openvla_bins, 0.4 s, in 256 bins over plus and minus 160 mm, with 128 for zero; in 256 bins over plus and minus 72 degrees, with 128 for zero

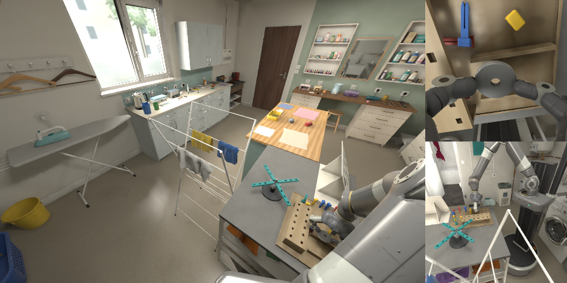R 554 467 698, 3 83 56, 66 40 -63, 45, tips 0 -36 158, 30 101 173, 0 32 161, -30 104 172. Base. Camera 1739, 0 -81 -58

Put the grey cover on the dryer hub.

94 62 179 128 123 124 50 128 128 128 128 128 128 128 128 128 128 128 128 128 128 128
